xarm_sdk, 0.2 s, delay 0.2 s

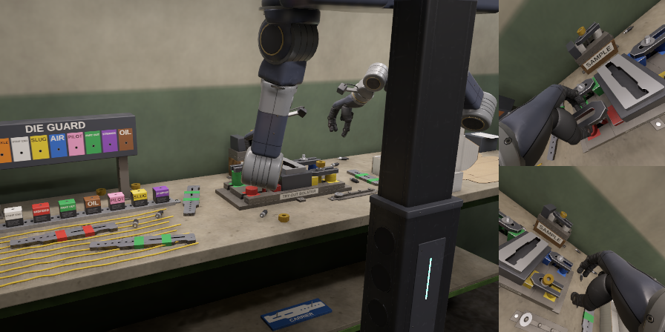R 433 -220 220, 15 0 -99, 99 0 15, 40, tips 15 19 124, 24 74 125, 6 75 125, -10 40 66, -22 39 60. L 459 60 136, 0 1 -100, -100 -2 0, 34, tips 16 -22 124, 24 -71 125, 7 -71 125, -10 -42 56, -22 -42 51. Base. Camera -778 743 518, 86 -44 -27, -46 -89 1
right.set_servo_cartesian([432.8, -219.8, 219.6, 171.5, 0.1, 89.9])
right.set_gripper_position(358)
right.move_thumb(15.2, 19.2, 124.4)
right.move_index(23.8, 74.5, 125.5)
right.move_middle(6.1, 74.8, 125.3)
right.move_ring(-9.9, 39.8, 65.8)
right.move_little(-21.7, 38.9, 59.6)
left.set_servo_cartesian([459.2, 60.4, 135.7, 180.0, 0.5, -88.7])
left.set_gripper_position(302)
left.move_thumb(15.7, -21.9, 124.1)
left.move_index(24.2, -70.9, 125.2)
left.move_middle(6.9, -71.2, 125.0)
left.move_ring(-10.0, -42.0, 56.1)
left.move_little(-21.8, -41.8, 50.8)
base.move(0.0, 0.0, 0.0)

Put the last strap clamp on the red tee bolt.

right.set_servo_cartesian([432.0, -220.0, 219.9, 171.5, 0.0, 90.0])
right.set_gripper_position(356)
right.move_thumb(15.2, 19.1, 124.4)
right.move_index(23.8, 74.6, 125.4)
right.move_middle(6.1, 75.3, 125.2)
right.move_ring(-10.0, 39.9, 65.9)
right.move_little(-21.2, 39.3, 59.4)
left.set_servo_cartesian([459.3, 58.8, 117.3, 179.8, 0.0, -89.4])
left.set_gripper_position(170)
left.move_thumb(18.2, -49.6, 115.2)
left.move_index(22.5, -56.0, 121.2)
left.move_middle(5.5, -57.5, 120.6)
left.move_ring(-10.5, -41.6, 56.7)
left.move_little(-21.5, -41.8, 50.7)
